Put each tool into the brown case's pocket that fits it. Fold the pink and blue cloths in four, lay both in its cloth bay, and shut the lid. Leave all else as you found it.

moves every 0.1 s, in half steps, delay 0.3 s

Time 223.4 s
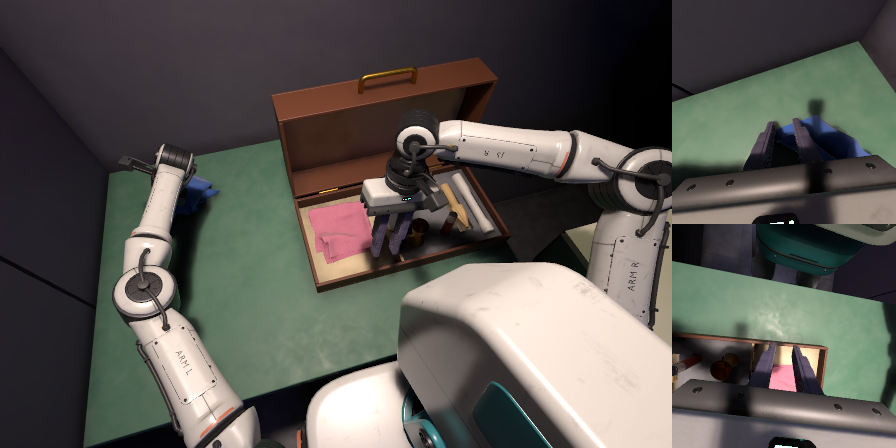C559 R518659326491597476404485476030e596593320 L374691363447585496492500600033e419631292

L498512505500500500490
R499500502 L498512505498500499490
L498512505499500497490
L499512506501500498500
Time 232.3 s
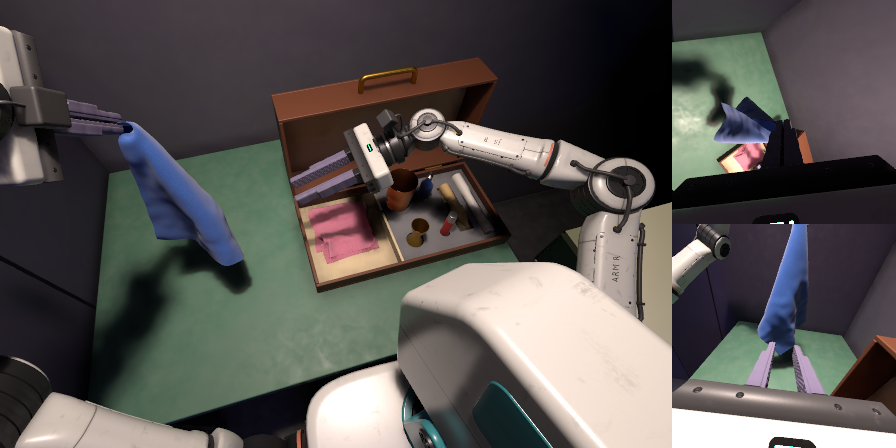C559 R473633345410534474472500596033e601609328 L421579332499572569495431572002e408595250

hold
hold
hold
R502500501 L502500501
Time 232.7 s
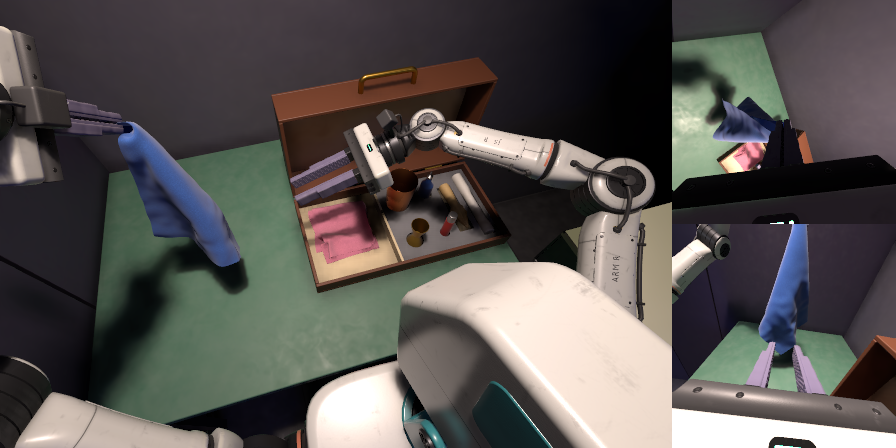C559 R473633345410534474472500596033e601609328 L421579332499572569495431572002e408595250

L503500503 B500500502
R504500502500502500500 L505498504 B500500505
R505500502 L505498504501502498500 B500500507
R507498503500502500500 L506500507 B500500509
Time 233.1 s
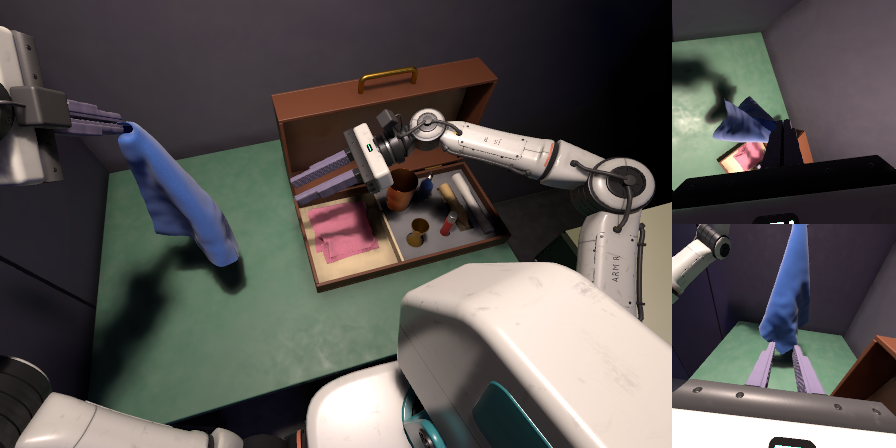C559 R473633345410534474472500596033e601609328 L421579332499572569495431572002e408595250

R511500505500502500500 L508500510500504500500 B500500511
R515500507500504500500 L512500512 B500500513
R517500510500504500500 L515500516500504500500 B500500514
R519500511500506500500 L518500519500506500500 B500500516
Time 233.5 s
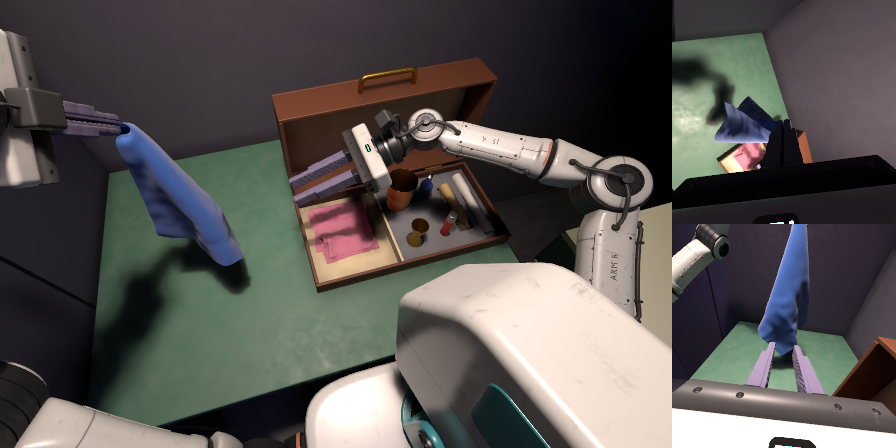C559 R472633345410534473472500596033e600608329 L420579331499572569494431572002e408595249

R523500513500506500500 L520500524500506500500 B500500518
R525500512500506500500 L523500526502506501500 B500500520
R527500512501506498500 L525500527502508501500 B500500521
R530500516501508498500 L527500528501508498500 B500500521
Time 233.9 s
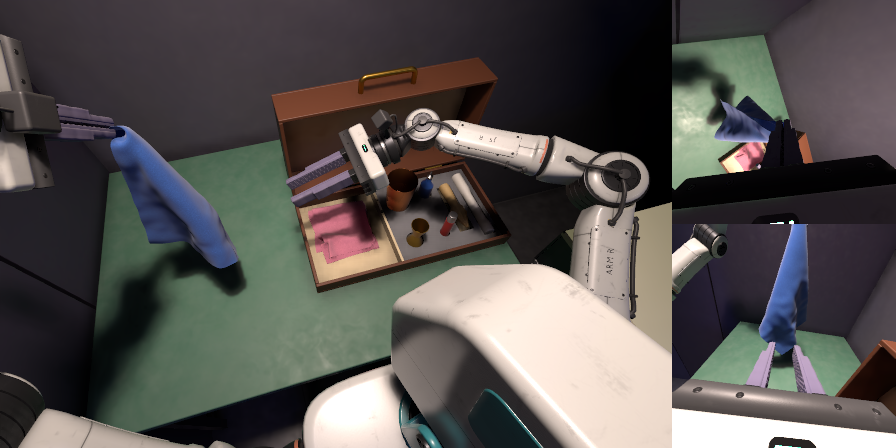C559 R471633344410534472471500596033e600608331 L419579330498573569494431572002e409594246

R532500517500508500500 L527498532501508498500 B500500522
R536500518500508500500 L530498536502508501500 B500500523
R536500518500510500500 L531500534502508501500 B500500524
R536500518500510500500 L533500535500510500500 B500500524
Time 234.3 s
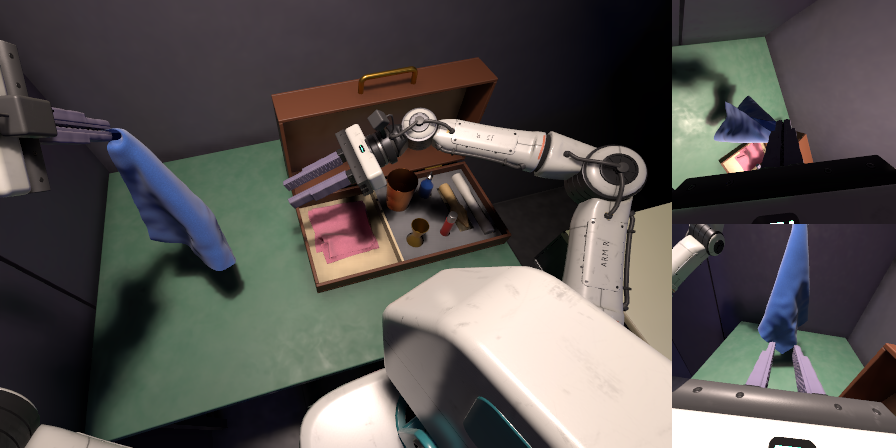C559 R470633344411534472470500595033e600608334 L418579329497572569493431572002e410593242

R536500518500508500500 L532500536500510500500 B500500524
R537500519500508500500 L533500539500510500500 B500500523
R537500519500510500500 L534500537503510499500 B500500523
R537500519500510500500 L534498535503510499500 B500500522
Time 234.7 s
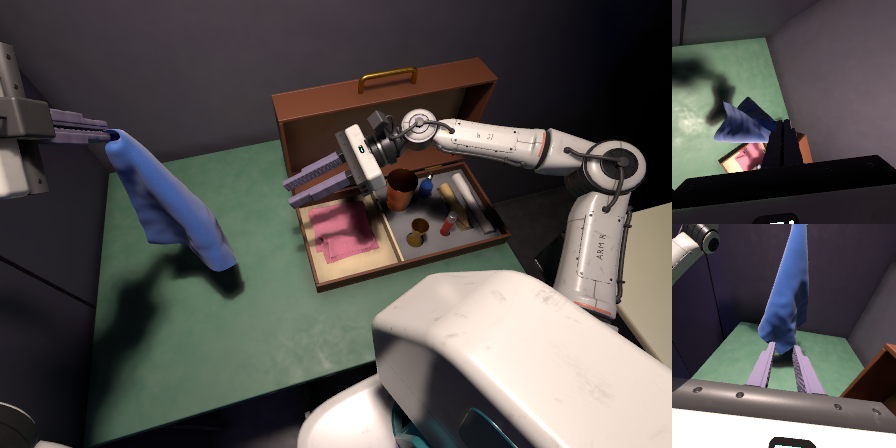C559 R470633344410534472470500595033e601608336 L418579329497572569493431572002e412592239

R536500518500508500500 L530500536500508500500 B500500521
R536500518500508500500 L530500536500508500500 B500500520
R534500518500508500500 L529500533500508500500 B500500519
R531500514501508498500 L528498530502508501500 B500500518
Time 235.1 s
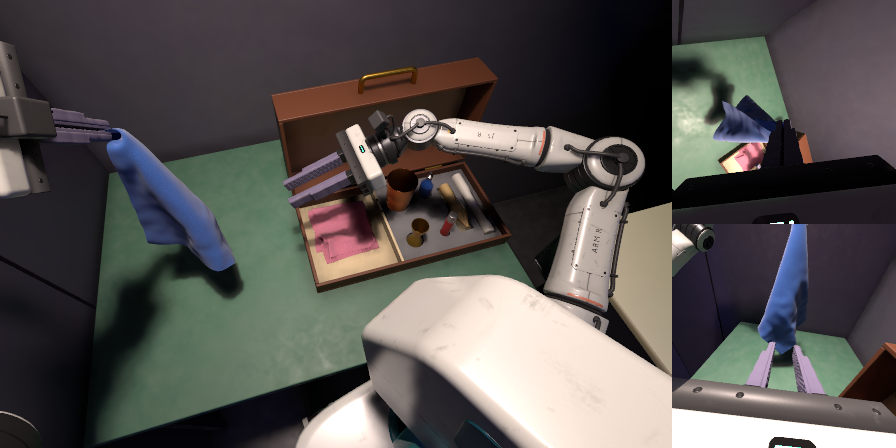C559 R470633344410534472470500595033e602608339 L418579329497572569493431572002e415590237

R528500515501508498500 L526498529502508501500 B500500516
R528500515500508500500e526496486 L525500527500508500500 B500500514
R526500514500506500500 L523500526500506500500 B500500512
R524500511500506500500 L521500522500504500500 B500500511
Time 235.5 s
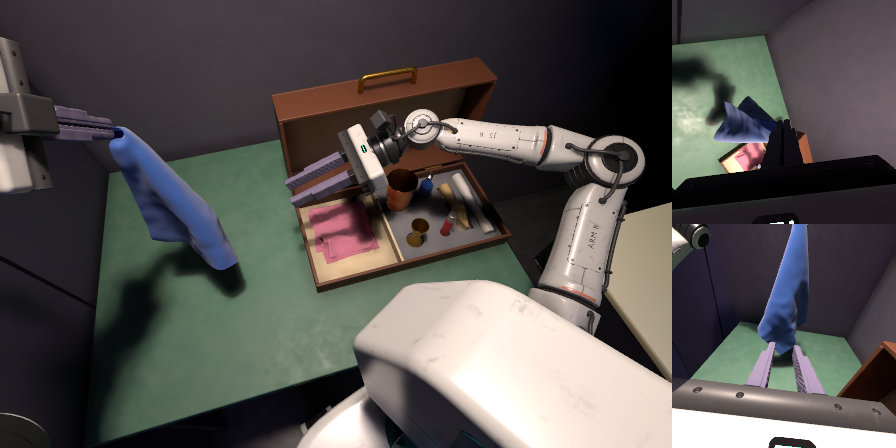C559 R471633344410534472470500596033e603609340 L419579330498572569494431572002e418589237

R519500511 L518500519500504500500 B500500509
R516500507500504500500 L515500516501504498500 B500500506
R513500506 L511500514503504499500 B500500504
R511500505500502500500 L508498510502504501500
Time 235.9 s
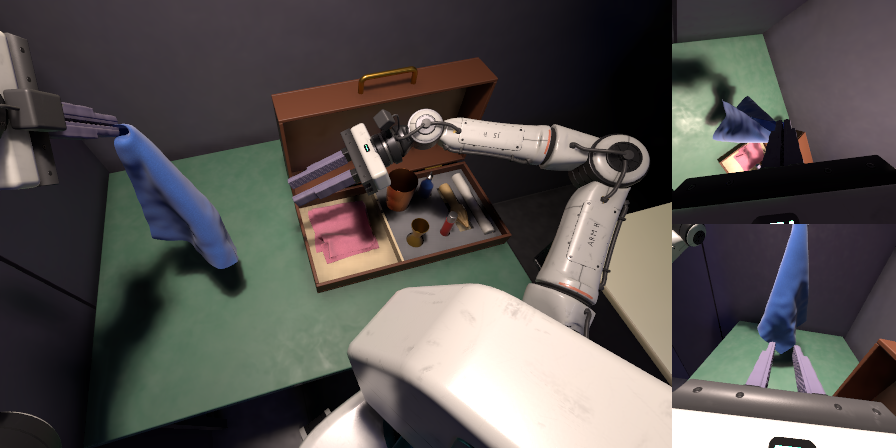C559 R472633345410534474472500596033e605609340 L420579331498572569494431572002e422588237

R508500506500502500500 L507500508
R507500503500502500500 L506500507
R504500502 L505500504
L502500501500502500500
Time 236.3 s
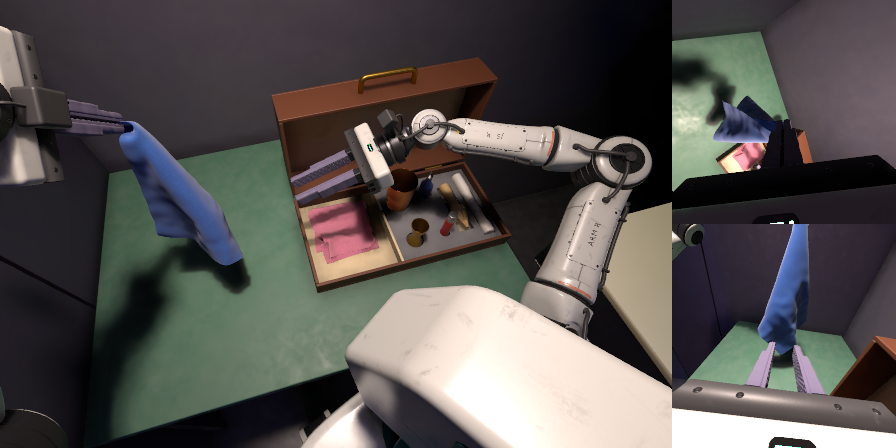C559 R474633346410534474473500596033e606610340 L421579333499572569496431572002e423588238

L500500500
hold
hold
hold
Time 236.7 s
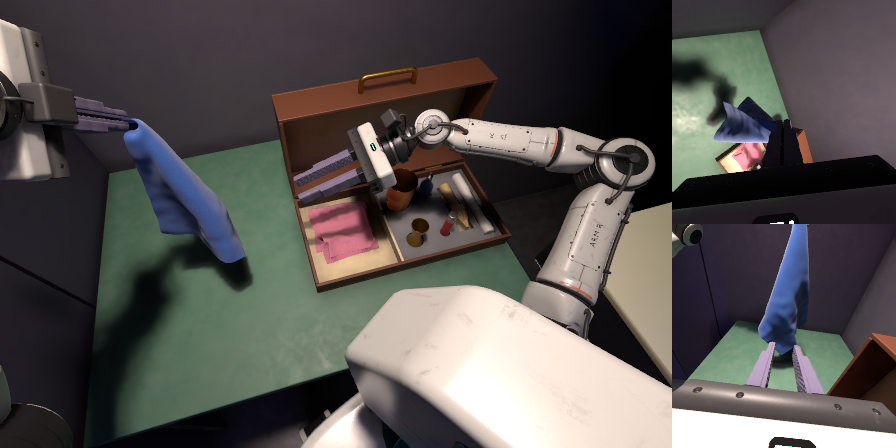C559 R475633346409534475473500596033e607610340 L422579334500572569496431572002e423588238

hold
hold
hold
hold
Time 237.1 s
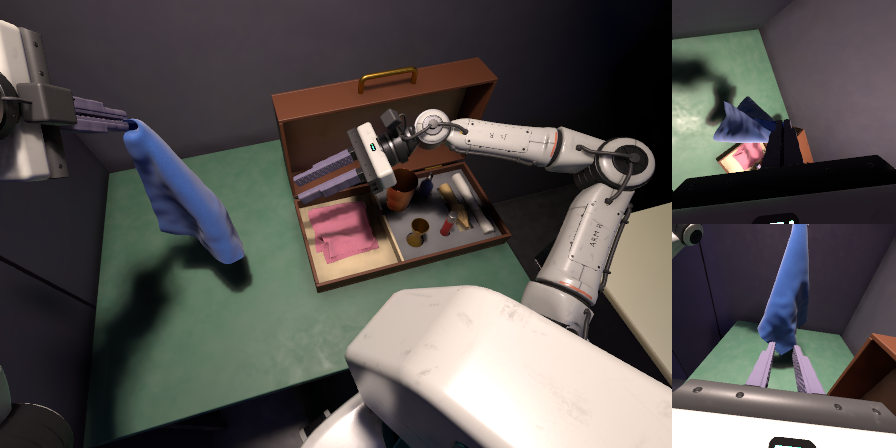C559 R475633346409534475473500596033e607610340 L422579334500572569496431572002e423588239

hold
hold
hold
hold
hold
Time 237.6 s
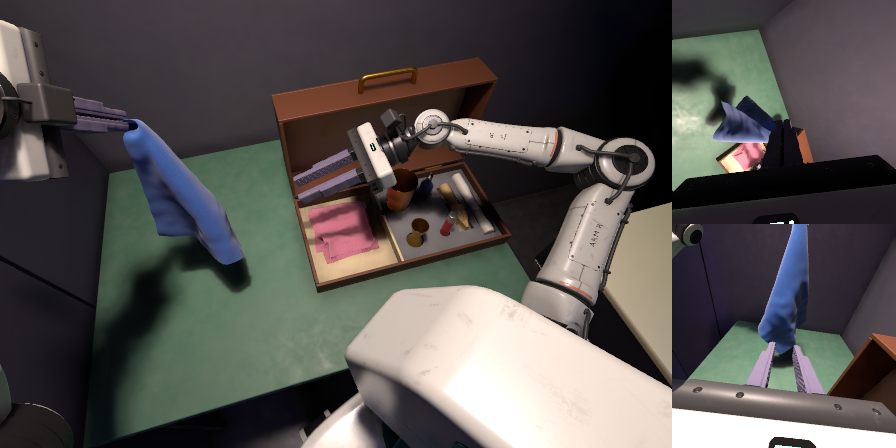C559 R475633346409534475473500596033e607610340 L422579334500572569497431572002e423588239

hold
hold
hold
hold
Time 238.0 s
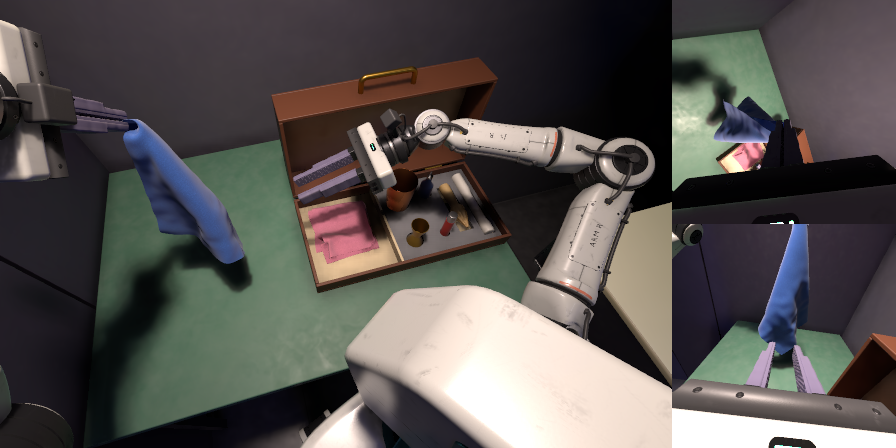C559 R475633346409534475473500596033e607610340 L422579334500572569497431572002e423588239

hold
R498502499500498500500 L500500500501502507500
R495504498 L501500498501506513500
R493504497500498500500 L502500496501516522500
R493504497 L502498496502526529500
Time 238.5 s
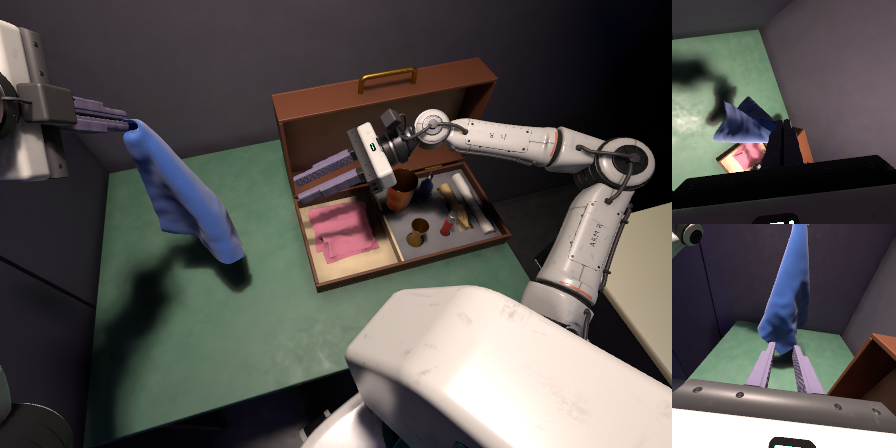C559 R475633346409534475473500596033e607610340 L422579334500572569497431572002e423588239

R493504497 L503498497503536541500
R493504497500500500497 L506500496504544550500
R491504496500500500497 L507500494501548555500
R489506495 L505500494500548557500
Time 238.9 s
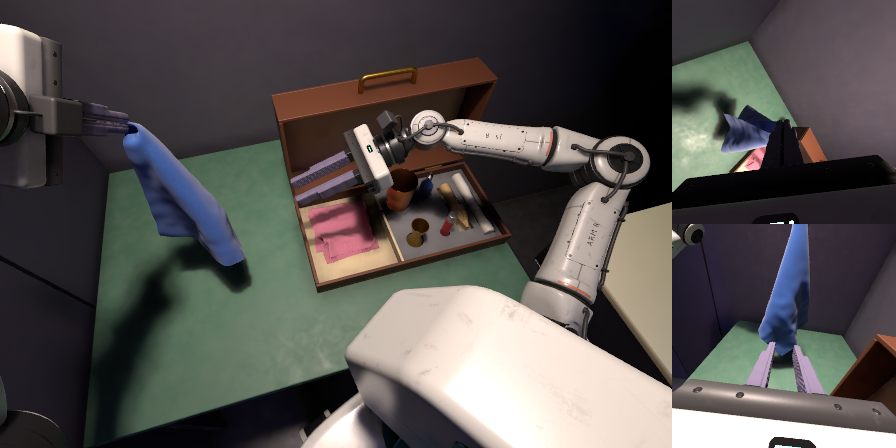C559 R473634346410534474472500596033e606610341 L422579333496571570521432570002e422588237

R485508493 L507500494500548559500
R484510493 L507500494500548559500
R483510490500502500500 L505500494499548561500
R482510492 L505500494499546561500
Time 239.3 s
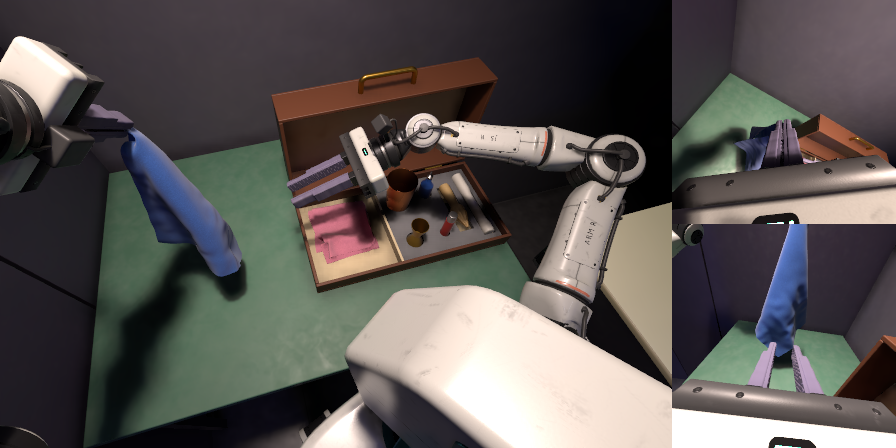C559 R471635345410534474472500596030e604610341 L424579332492568573569451553002e419590234

R482510492 L507500494497546560500
R484510493 L507500494496546562500
R484510493 L507500494495544564500
R482510492 L505500494495544564500
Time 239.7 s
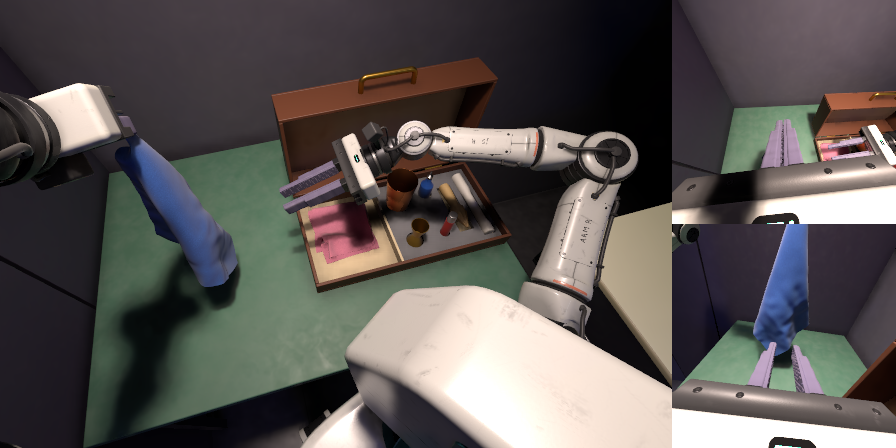C559 R467637343410534474473500596030e602609342 L425579331488564576597490523002e417591232

R482510492 L507500494493544563500
R482510492 L507500494493542563500
R484510493 L505500494493540565500
R484510493500502500500 L505500494493540565500
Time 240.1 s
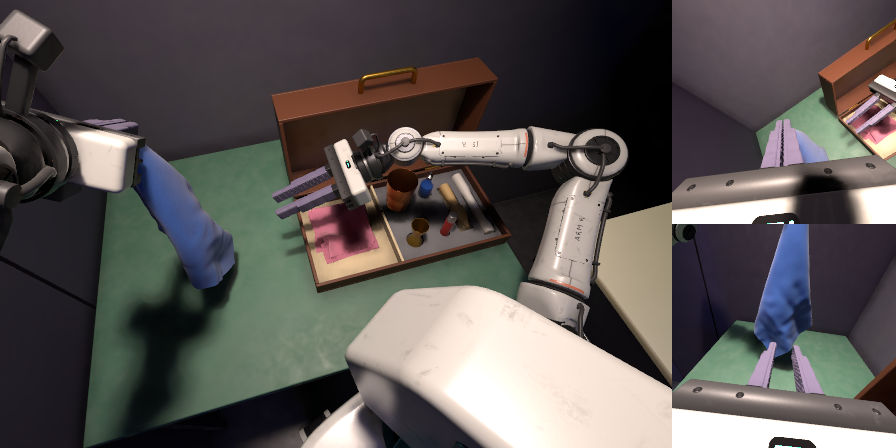C559 R463640341410534474473500596030e598609344 L426579329485560578592537490002e415593229

R484508493 L507500494491540564500
R487506494 L507500494491540564500
R490504498 L507500494491538564500
R493504497 L506500496490534561500
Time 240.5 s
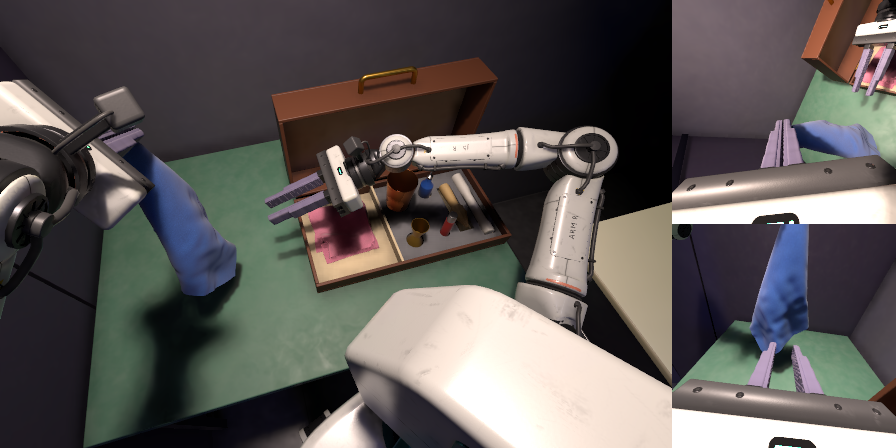C559 R459642339409534475473500596030e595609345 L428579328481556581557573463002e413594227

R493506497 L504498495491528553500e499496487
R493506497 L503500497492522542500
R495504498 L502500496495516531500
R495502498 L503500499496510518500
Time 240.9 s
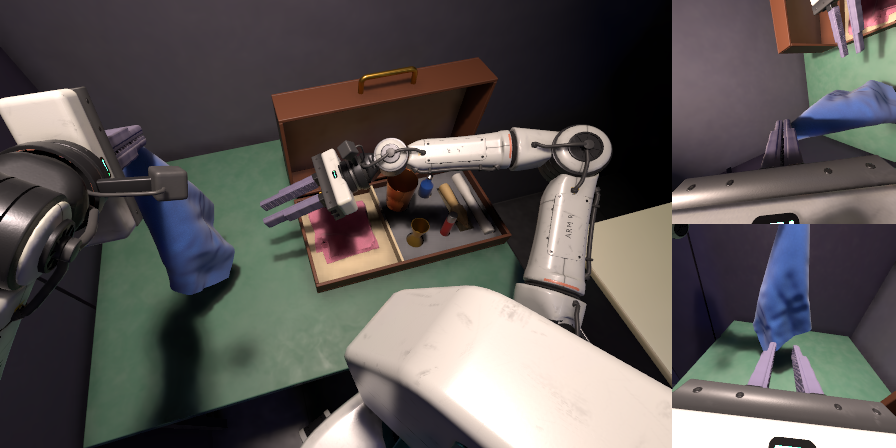C559 R457643338409534475474500596030e592609345 L429579327478552582507585448002e412594226

L501500498499506508500
hold
L500500500
L502500501499500502500
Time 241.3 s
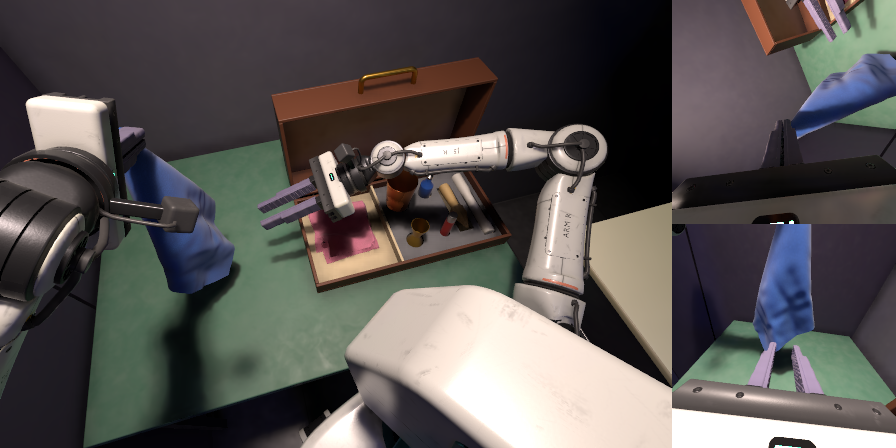C559 R456644338409534475474500596030e591609346 L430579326476550583485583446002e412594224

hold
hold
hold
hold
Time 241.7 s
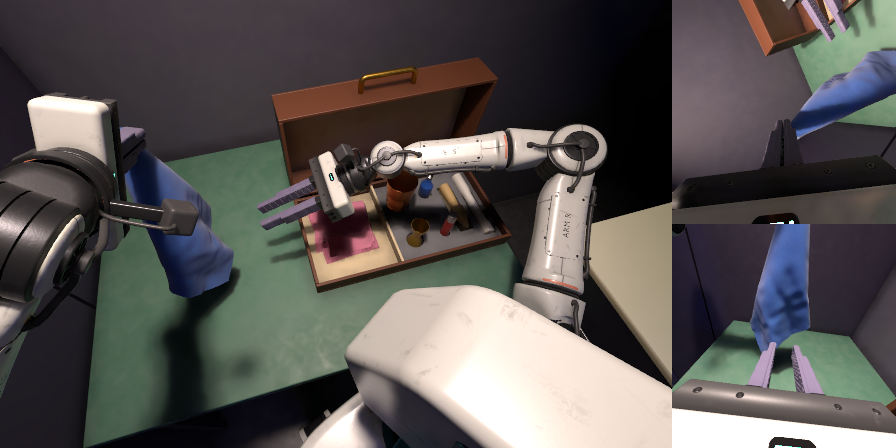C559 R456644338409534475474500596030e591609346 L430579326476550583483582446002e412594224

hold
hold
hold
hold
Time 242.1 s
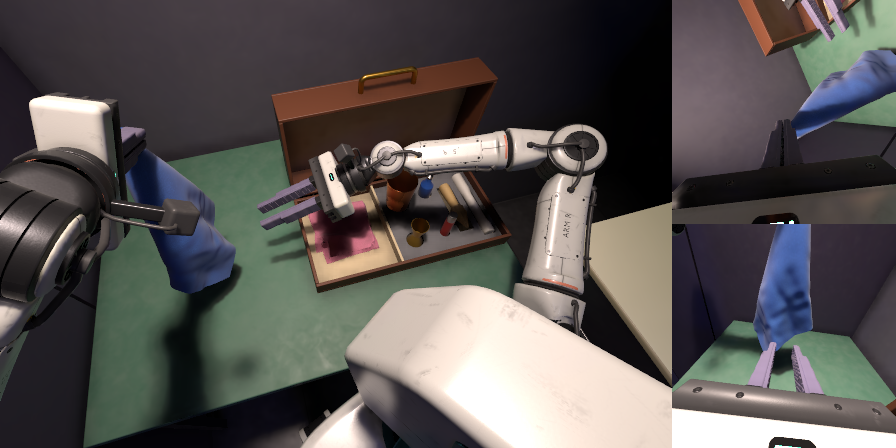C559 R456644338409534475474500596030e591609346 L430579326476550583483582446002e412594224

hold
hold
hold
hold
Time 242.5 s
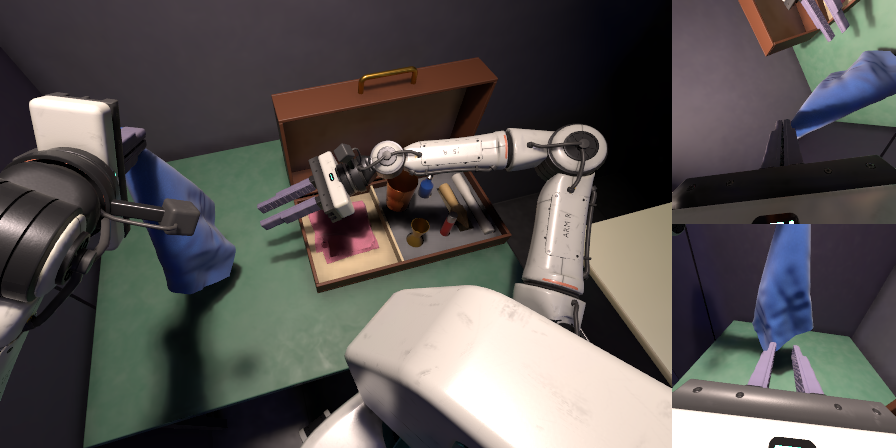C559 R456644338409534475474500596030e591609346 L430579326476550583484582446002e412594224

hold
hold
hold
hold
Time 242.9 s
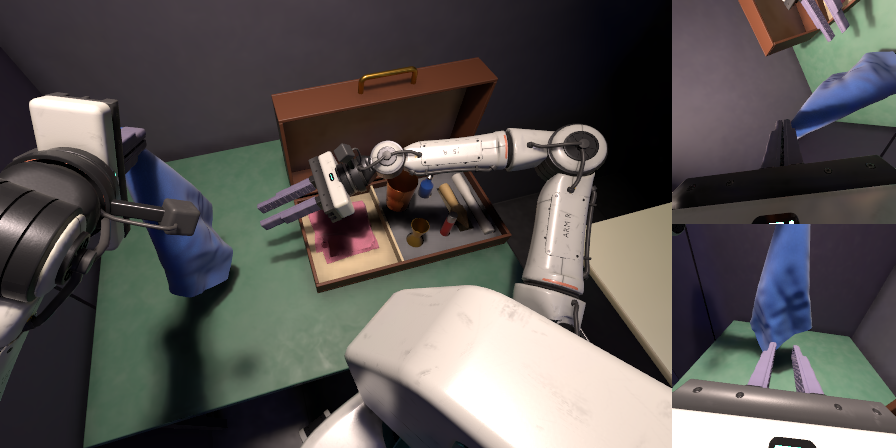C559 R456644338409534475474500596030e591609346 L430579326476550583484582446002e412594224

hold
hold
hold
hold
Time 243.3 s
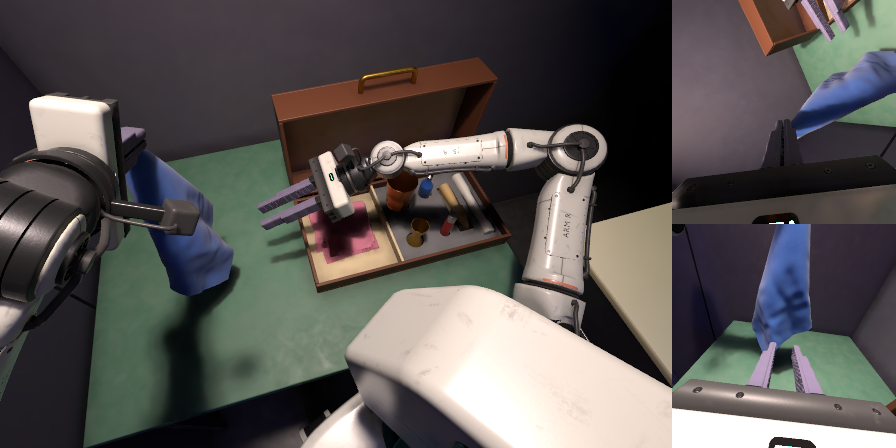C559 R456644338409534475474500596030e591609346 L430579326476550583484582446002e412594224

hold
hold
hold
hold
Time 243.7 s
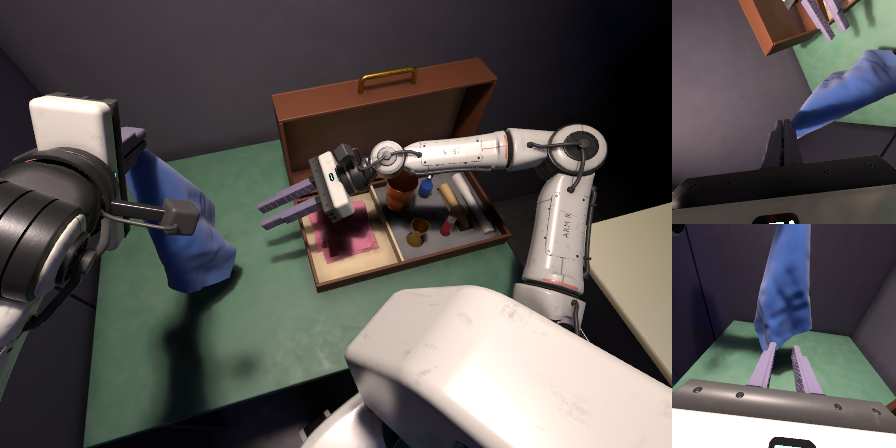C559 R456644338409534475474500596030e591609346 L430579326476550583484582446002e412594224

hold
hold
hold
hold
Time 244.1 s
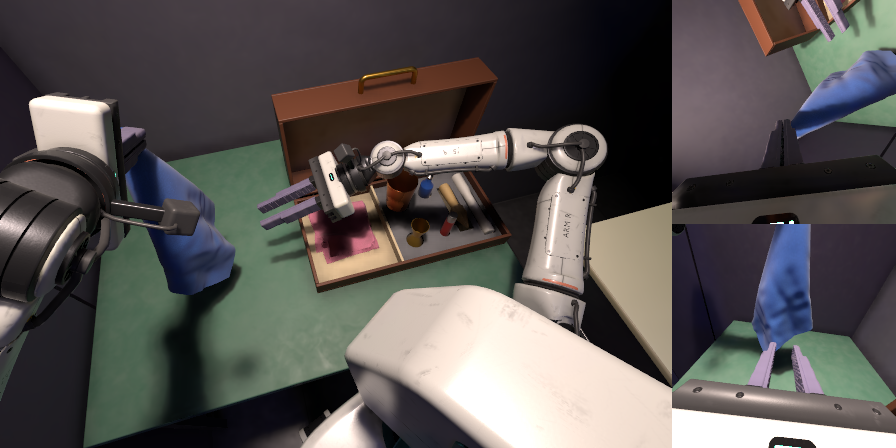C559 R456644338409534475474500596030e591609346 L430579326476550583484582446002e412594224

hold
hold
hold
hold
